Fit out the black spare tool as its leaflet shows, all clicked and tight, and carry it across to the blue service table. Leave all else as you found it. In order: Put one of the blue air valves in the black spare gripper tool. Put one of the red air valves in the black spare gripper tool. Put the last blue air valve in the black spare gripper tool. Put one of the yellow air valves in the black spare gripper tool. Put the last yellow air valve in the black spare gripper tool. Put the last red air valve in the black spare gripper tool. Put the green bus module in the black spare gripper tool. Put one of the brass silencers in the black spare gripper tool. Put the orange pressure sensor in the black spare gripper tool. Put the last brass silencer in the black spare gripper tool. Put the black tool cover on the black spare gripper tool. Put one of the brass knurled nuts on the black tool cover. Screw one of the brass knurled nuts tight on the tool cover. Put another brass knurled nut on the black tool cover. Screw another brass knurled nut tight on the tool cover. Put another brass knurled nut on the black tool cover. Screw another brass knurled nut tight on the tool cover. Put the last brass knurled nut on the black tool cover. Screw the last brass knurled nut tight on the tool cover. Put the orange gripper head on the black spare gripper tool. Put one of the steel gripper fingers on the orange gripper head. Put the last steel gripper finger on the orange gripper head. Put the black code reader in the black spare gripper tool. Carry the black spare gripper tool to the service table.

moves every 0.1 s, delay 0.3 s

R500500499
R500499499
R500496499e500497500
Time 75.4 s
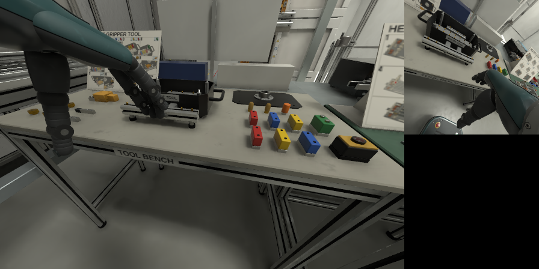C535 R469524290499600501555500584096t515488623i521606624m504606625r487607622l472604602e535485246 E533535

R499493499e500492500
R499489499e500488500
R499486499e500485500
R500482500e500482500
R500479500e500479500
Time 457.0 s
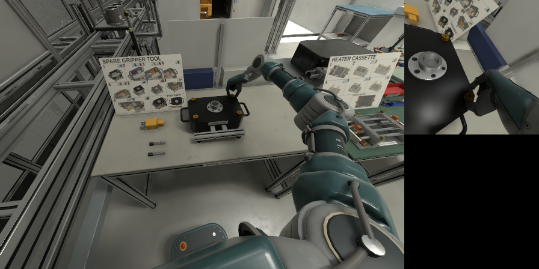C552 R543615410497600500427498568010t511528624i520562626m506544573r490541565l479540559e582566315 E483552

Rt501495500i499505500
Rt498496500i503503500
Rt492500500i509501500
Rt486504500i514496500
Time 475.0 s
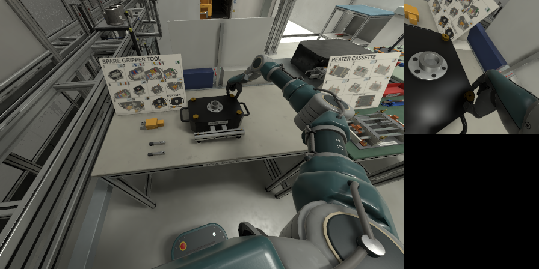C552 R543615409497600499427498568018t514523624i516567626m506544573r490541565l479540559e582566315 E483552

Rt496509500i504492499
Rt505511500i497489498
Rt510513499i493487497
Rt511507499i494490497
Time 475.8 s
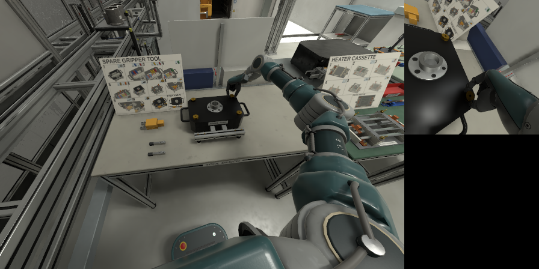C552 R543615410497600500427498568002t502533624i529557626m506544573r490541565l479540559e582566315 E483552

Rt512509497i493491496
Rt512510497i494490496
Rt511511497
Rt510512496i498488496
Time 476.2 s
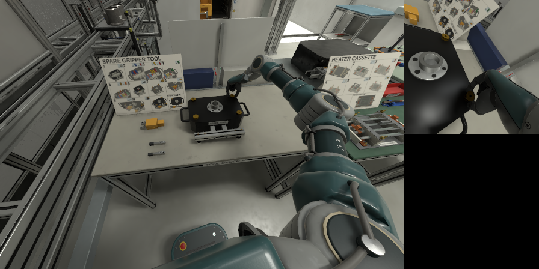C552 R543615409497600499426498568008t506529624i523561626m506544573r490541565l479540559e582566315 E483552

Rt504499500i497501500
Rt502496500i498504500
Rt501495500i499505500
Rt498497500i503503500
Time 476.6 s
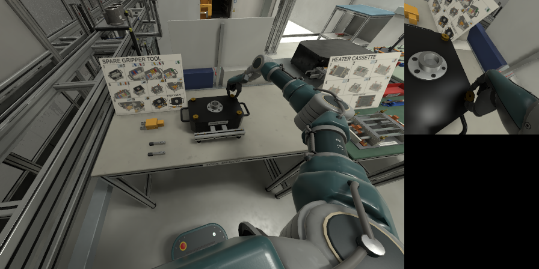C552 R543615409497600500427498568011t514527624i517563626m506544573r490541565l479540559e582566315 E483552

Rt491500500i509501500
Rt485504500i513496500
Rt485507500i513493500
Rt492508500i507492500
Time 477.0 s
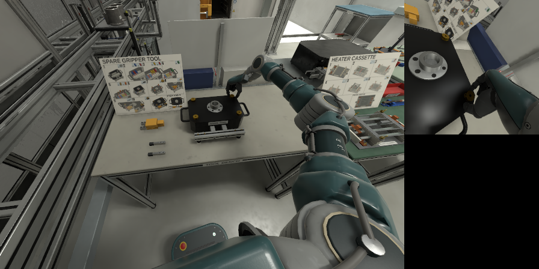C552 R543615409497600499427498568018t514522624i517567626m506544573r490541565l479540559e582566315 E483552

Rt502510499i500491498
Rt509513499i494488497
Rt510512498i493488496
Rt510506499i494491497
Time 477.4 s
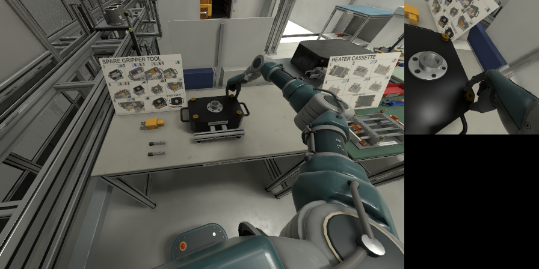C552 R543615409497600499427498568007t498530625i531560626m506544573r490541565l479540559e582566315 E483552

Rt510506499
Rt511506499i494492497
Rt511507498i493492496
Rt512508498i493491496
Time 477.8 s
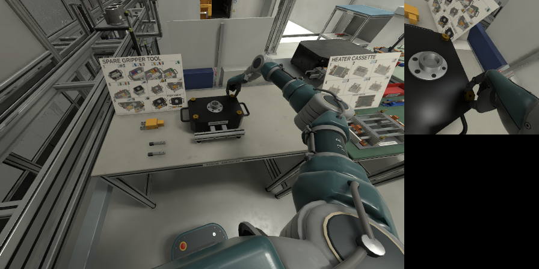C552 R543615409497600499427498568003t502533624i528557626m506544573r490541565l479540559e582566315 E483552

Rt512509497i494490496
Rt512511497i495489496
Ri496489496
Rt509513496
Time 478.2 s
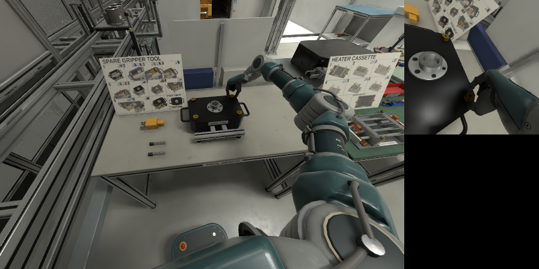C552 R543615409497600500426498568009t507529624i522561626m506544573r490541565l479540559e582566315 E483552

Rt503498500i497503500
Rt502495500i499505500
Rt500495500i501505500
Rt494497500i506502500
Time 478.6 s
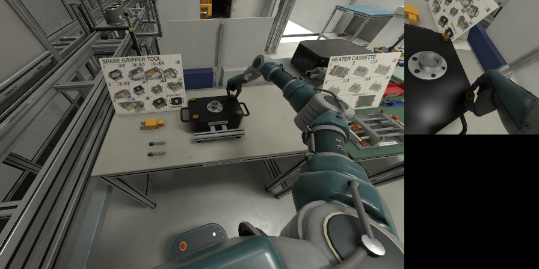C552 R543615409497600500427498568011t514527624i516563626m506544573r490541565l479540559e582566315 E483552

Rt488502500i512498500
Rt485507500i514494500
Rt489508500i510492500
Rt497509500i502491499
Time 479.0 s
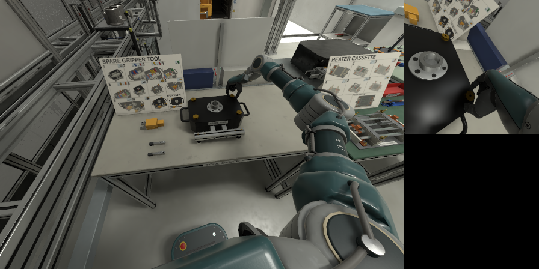C552 R543615409497600499427498568018t511522624i520567626m506544573r490541565l479540559e582566315 E483552

Rt506511499i495489497
Rt510513498i492487496
Rt510507499i494491497
Rt510506499
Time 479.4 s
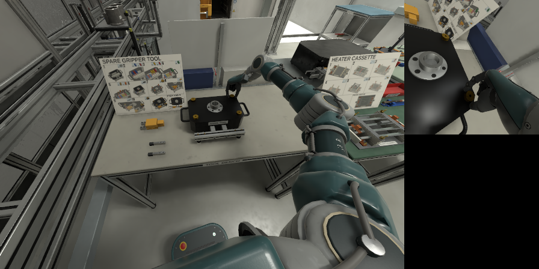C552 R543615409497600499427498568004t499532625i531558626m506544573r490541565l479540559e582566315 E483552

Rt511506499i495492497
Rt511507499i494492497
Rt511508498i493492496
Rt512509497i494491496
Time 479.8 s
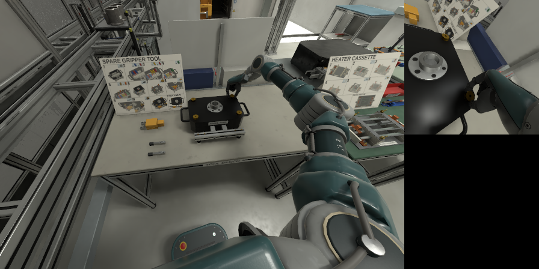C552 R543615409497600500427498568003t503533624i528558626m506544573r490541565l479540559e582566315 E483552

Rt512510497i495490496
Rt511511496i496489496
Ri497488496
Rt504499500i497502500
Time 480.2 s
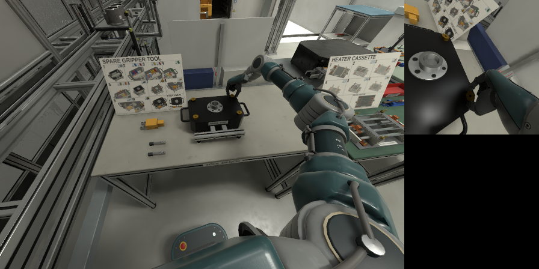C552 R543615409497600499426498568009t508528624i521562626m506544573r490541565l479540559e582566315 E483552

Rt502496500i498505500
Rt501495500i499505500
Rt497497500i504503500
Rt490500500i510500500
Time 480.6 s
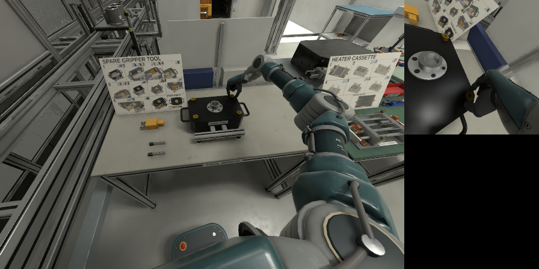C552 R543615409497600500427498568013t514526624i516564626m506544573r490541565l479540559e582566315 E483552

Rt486505500i514495500
Rt486508500i512493500
Rt494509500i505492500
Rt503511499i498490498
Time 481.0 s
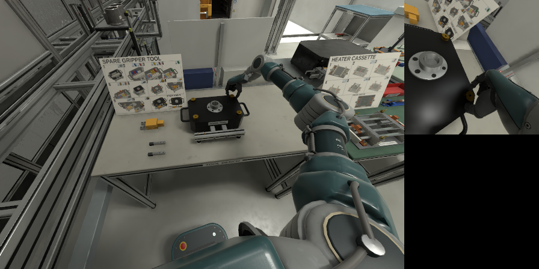C552 R543615409497600499427498568017t508523624i523567626m506544573r490541565l479540559e582566315 E483552

Rt509512499i493487497
Rt511508500
Rt510506500
Rt510506499i494492496
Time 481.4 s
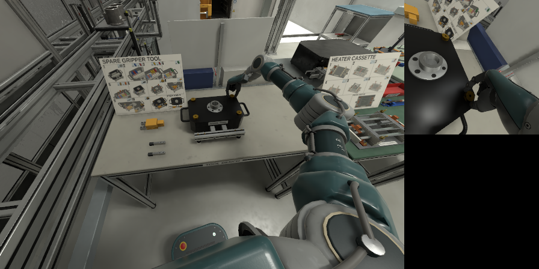C552 R543615409497600499427498568002t501534624i530557626m506544573r490541565l479540559e582566315 E483552

Rt511507498
Rt511507498i493491496
Rt512508497i494491496
Rt512509497i494490496
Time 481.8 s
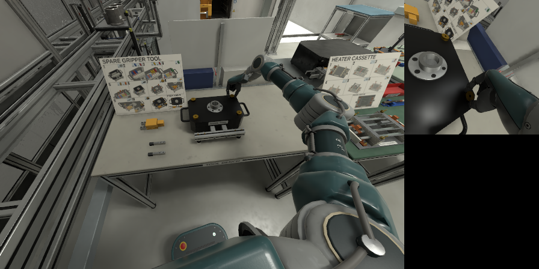C552 R543615410497600499427498568004t503532625i527558626m506544573r490541565l479540559e582566315 E483552

Rt512511497i495490496
Ri496489496
Rt504499500i496501500
R499499498t502497500i498503500
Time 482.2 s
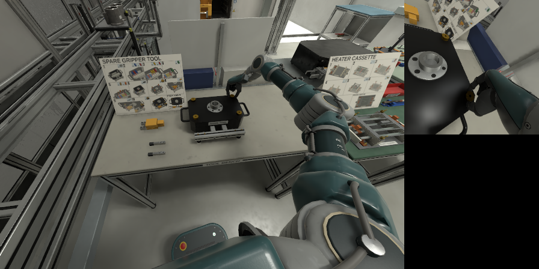C552 R543615409497600500426498568010t510528624i520562626m506544573r490541565l479540559e582566315 E483552

Rt501495500i499505500
Rt499496500i502504500
Rt492499500i507501500
Rt487503500i513497500
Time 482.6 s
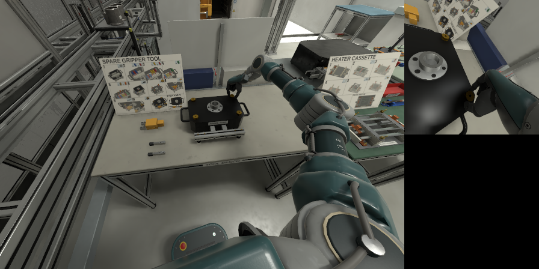C552 R543615409497600500427498568014t514525625i515565626m506544573r490541565l479540559e582566315 E483552

Rt486507500i514493500
Rt491508500i509492500
Rt499510499i500491499
Rt507512499i494488497
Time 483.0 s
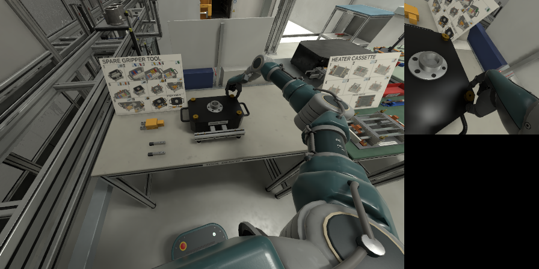C552 R543615410497600499427498568016t504524625i526565626m506544573r490541565l479540559e582566315 E483552

Rt510513498i492488496
Rt510506500i494491497
Rt511506499
Rt511506499i495492497
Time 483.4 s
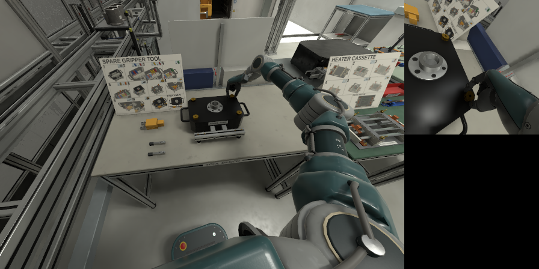C552 R543615410497600499427498568001t501534624i529557626m506544573r490541565l479540559e582566315 E483552

Rt511507498i494491496
Rt511508498i493491496
Rt512509497i494490496
Rt511510497i494490496
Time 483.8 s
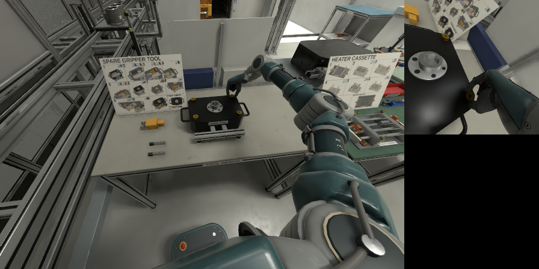C552 R543615410497600500427498568005t504531625i526559626m506544573r490541565l479540559e582566315 E483552

Rt511512496
hold
Rt503498500i498502500
Rt501495500i499505500
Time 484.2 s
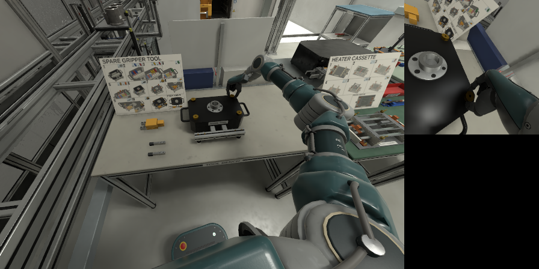C552 R543615410497600500426498568011t511527625i518562626m506544573r490541565l479540559e582566315 E483552

Rt500495500i500505500
Rt495497500i505503500
Rt488502500i510499500
Rt485506500i514495500
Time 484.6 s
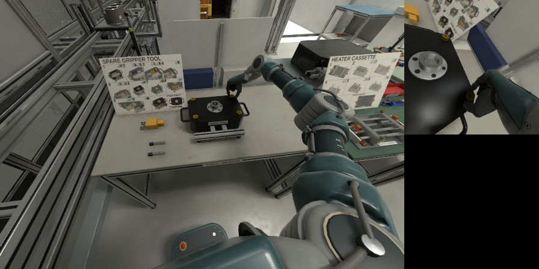C552 R543615409497600500427498568015t515524624i516565626m506544573r490541565l479540559e582566315 E483552

Rt487508500i511493500
Rt496509499i504492499
Rt505511499i497489498
Rt510513499i493487497
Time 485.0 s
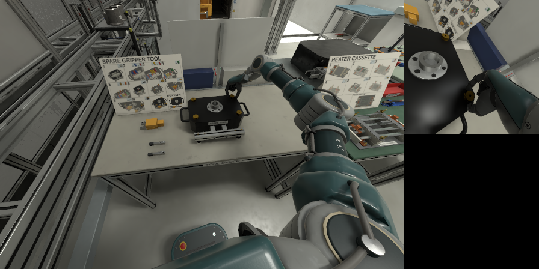C552 R543615410497600499427498568013t501526625i529564626m506544573r490541565l479540559e582566315 E483552

Rt511507500i494490497
Ri494491497
Rt511506499i494492497
Rt511507498i494491496
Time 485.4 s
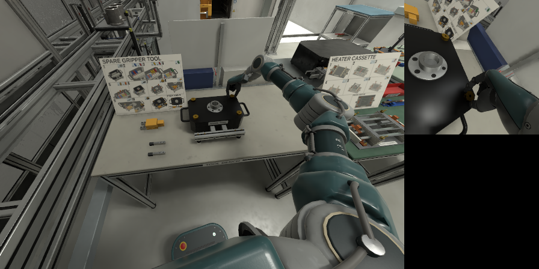C552 R543615410497600499427498568001t501534624i529557626m506544573r490541565l479540559e582566315 E483552

Rt511507498i493491496
Rt511509497i493491496
Rt512510497i494490496
Ri495489496
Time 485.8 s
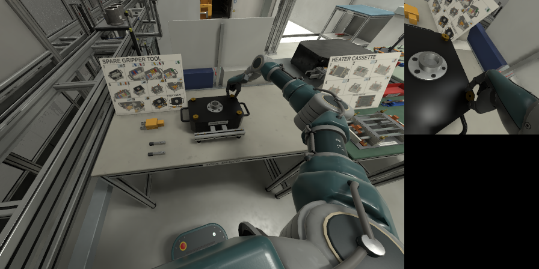C552 R543615410497600500427498568006t505531625i526559626m506544573r490541565l479540559e582566315 E483552

Rt510512496
Rt504499500i497501500
Rt502496500i499504500
Rt501495500i500506500
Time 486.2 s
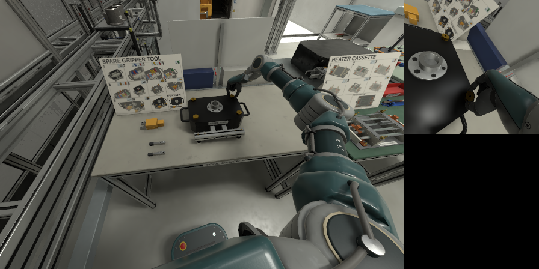C552 R543615410497600500426498568011t512527625i517562626m506544573r490541565l479540559e582566315 E483552

Rt497497500i502504500
Rt491500500i508501500
Rt486504500i513496500
Rt486507500i514493500
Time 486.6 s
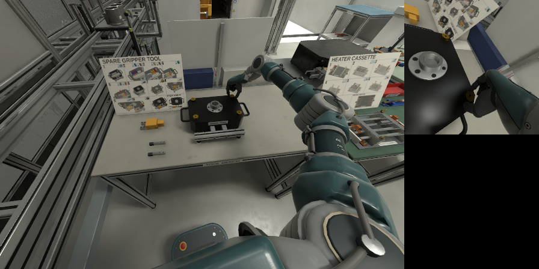C552 R543615409497600499427498568017t515523625i516567626m506544573r490541565l479540559e582566315 E483552

Rt492508499i507492499
Rt501510499i499490498
Rt508512499i493488497
Rt510512499i493488497
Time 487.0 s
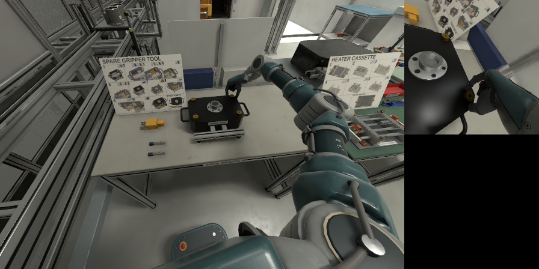C552 R543615410497600499427498568011t499527625i531562626m506544573r490541565l479540559e582566315 E483552

Rt510507500i494491498
Rt511506499
Rt511506499i494491496
Rt511507498i494491496
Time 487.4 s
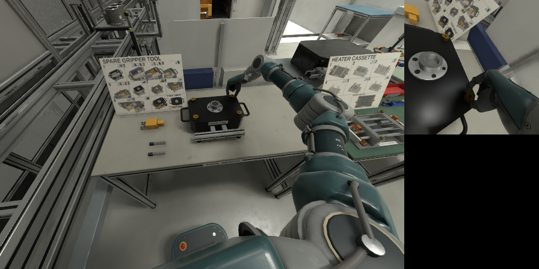C552 R543615410497600499427498568002t501534624i528557626m506544573r490541565l479540559e582566315 E483552

Rt511509497i493491495
Rt511510497i494490496
Rt511511497i495489496
Ri497488496
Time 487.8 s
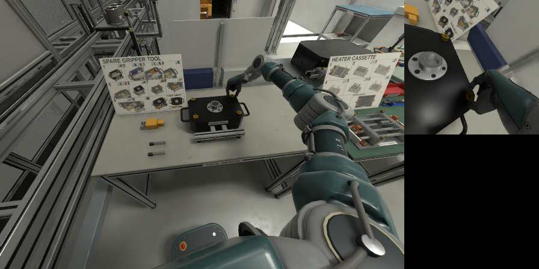C552 R543615410497600499427498568007t506530625i524560626m506544573r490541565l479540559e582566315 E483552

Rt508513496
Rt502497499i498503500
Rt501495499i499505500
Rt499495500i501505500
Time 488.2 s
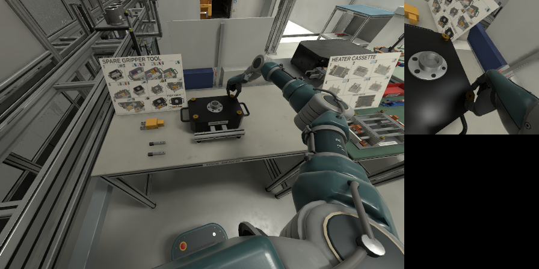C552 R543615410497600500426498568011t513527625i516563626m506544573r490541565l479540559e582566315 E483552

R499500498t494498500i506502500
Rt488502500i512498500
Rt485507500i514494500
Rt489508500i510493500
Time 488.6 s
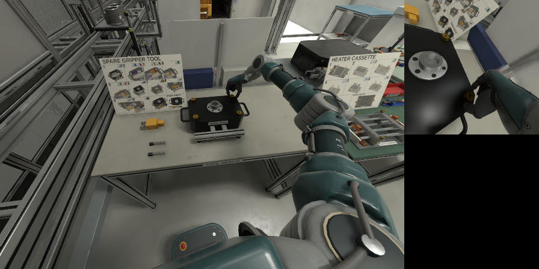C552 R543615409497600499427498568018t514523624i516567626m506544573r490541565l479540559e582566315 E483552

Rt497509500i502492499
Rt506511500i496489498
Rt510513499i493487497
Rt511507499i494490497
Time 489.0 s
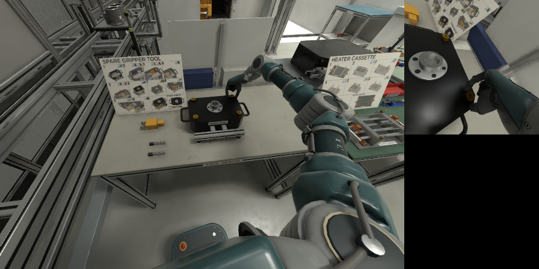C552 R543615410497600500427498568008t498529624i531561626m506544573r490541565l479540559e582566316 E483552

Ri494491497
Rt511506499i494492496
Rt511507498i493492496
Rt512508498
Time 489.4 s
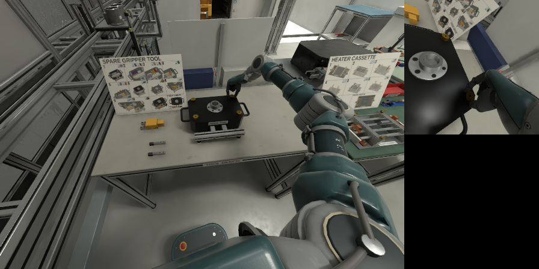C552 R543615410497600500427498568002t502533624i529557626m506544573r490541565l479540559e582566316 E483552

Rt512509497i494491496
Rt512510497i495490496
Rt511511497i495489496
Rt510512497
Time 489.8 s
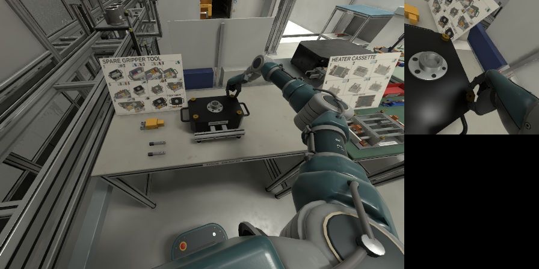C552 R543615410497600500426498568008t506529624i523561626m506544573r490541565l479540559e582566315 E483552

Rt504499500i497502500
Rt502496500i498505500
Rt501495500i499505500
Rt496497500i503504500
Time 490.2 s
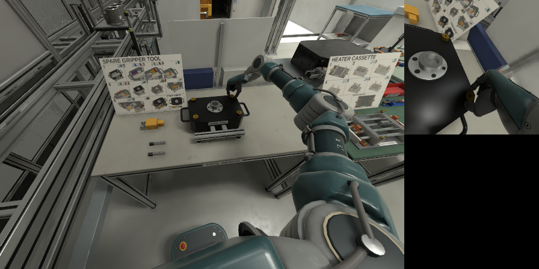C552 R543615410497600500426498568011t514527624i516562626m506544573r490541565l479540559e582566315 E483552

Rt490500500i510501501
Rt485505500i514496501
Rt486507500i513493500
Rt493509500i505492499
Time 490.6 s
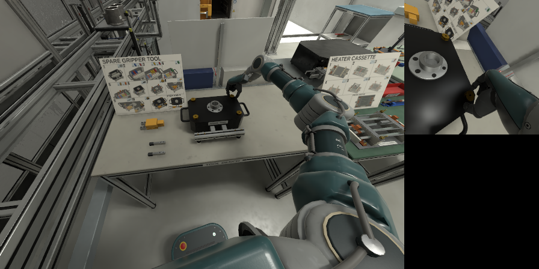C552 R543615410497600500427498568018t512523624i517567626m506544573r490541565l479540559e582566315 E483552

Rt503511499i498490498
Rt510513499i493487497
Rt513509499
Ri494491497
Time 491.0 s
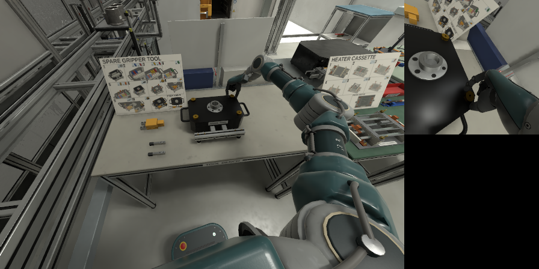C552 R543615410497600499427498568007t498530625i531559626m506544573r490541565l479540559e582566316 E483552

Rt511506499
Rt511507499i493492496
Rt512507498
Rt513508498i494491496
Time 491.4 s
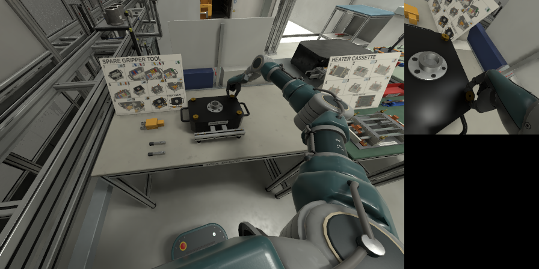C552 R543615410497600500427498568003t502533624i528558626m506544573r490541565l479540559e582566315 E483552

Rt513509497i494490496
Rt513510497i494490496
Rt513511497
Rt508498500i496502500
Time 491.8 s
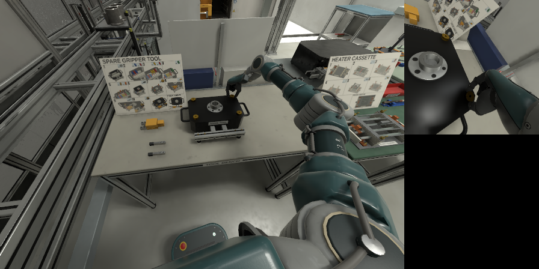C552 R543615410497600500426498568007t505530624i523560626m506544573r490541565l479540559e582566315 E483552

Rt507496500i498504500
Rt506495500i499506500
Rt500497500i502504500
Rt492499500i507502500
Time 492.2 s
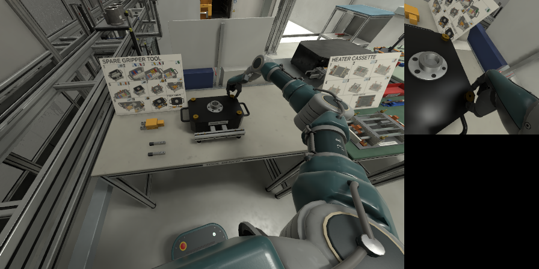C552 R543615409497600500426498568012t511526624i516563626m506544573r490541565l479540559e582566315 E483552

Rt486503500i512498500
Rt485507500i513494500
Rt490508500i508493500
Rt499510500i501491499
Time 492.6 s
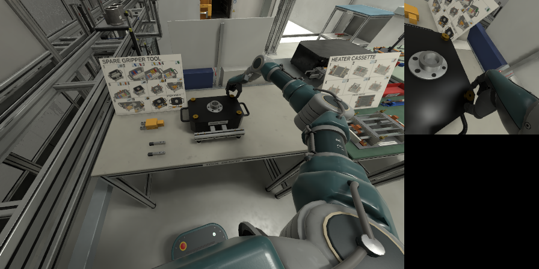C552 R543615410497600500427498568017t510523624i521567626m506544573r490541565l479540559e582566315 E483552

Rt507512500i495488498
Rt510513499i493487497
Rt511507499i494491497
hold
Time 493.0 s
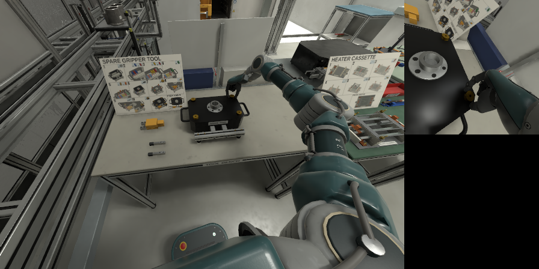C552 R543615410497600499427498568004t499532624i530558626m506544573r490541565l479540559e582566316 E483552

Rt512506499i494492496
Ri493492496
Rt513507498i493492496
Rt514507498i494491497
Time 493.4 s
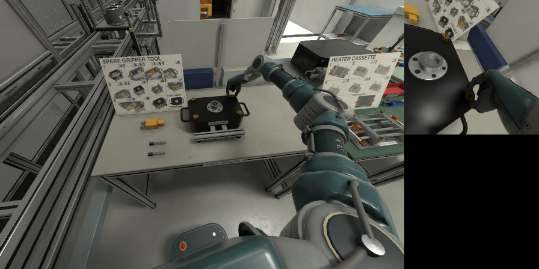C552 R543615410497600500426498568002t501533624i528558626m506544573r490541565l479540559e582566316 E483552

Rt515508498i495491497
Rt515509498i495490497
Rt515510498
Rt511507498i498492497
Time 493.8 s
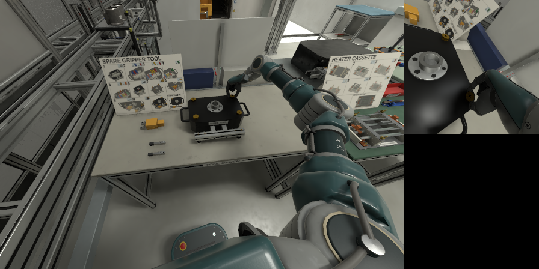C552 R543615410497600500426498568006t503531623i521560626m506544573r490541565l479540559e582566315 E483552

Rt510500500i499499499
Rt509493501i500506500
Rt508493501
Ri500504500
